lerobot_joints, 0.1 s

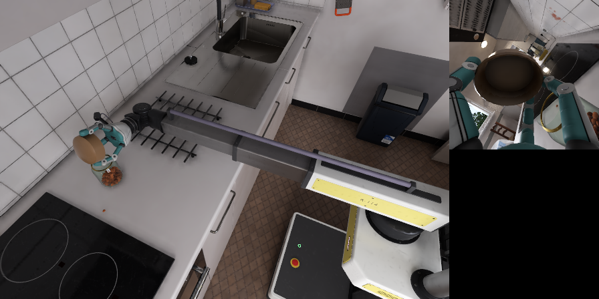R joints -1 218 259 100 -89 89, 966 265 1054, 0 98 18, 1 18 -98, 78, tips 0 -82 142, 18 23 149, -18 23 149. Torso joints 531. Camera 403 500 1641, 27 -56 -78, -91 -42 -1
{"j1.pos": -1.5, "j2.pos": 217.6, "j3.pos": 259.1, "j4.pos": 100.1, "j5.pos": -88.6, "j6.pos": 89.3, "grip.pos": 55, "thumb_x.pos": 0.0, "thumb_y.pos": -82.2, "thumb_z.pos": 142.2, "index_x.pos": 18.1, "index_y.pos": 23.4, "index_z.pos": 148.9, "middle_x.pos": -17.6, "middle_y.pos": 23.3, "middle_z.pos": 148.9, "t1.pos": 531.0}

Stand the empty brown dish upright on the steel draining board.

{"j1.pos": -1.7, "j2.pos": 217.6, "j3.pos": 259.0, "j4.pos": 100.1, "j5.pos": -88.4, "j6.pos": 89.2, "grip.pos": 44, "thumb_x.pos": 0.0, "thumb_y.pos": -73.3, "thumb_z.pos": 145.2, "index_x.pos": 16.2, "index_y.pos": 15.9, "index_z.pos": 147.9, "middle_x.pos": -15.3, "middle_y.pos": 15.2, "middle_z.pos": 147.7, "t1.pos": 531.0}
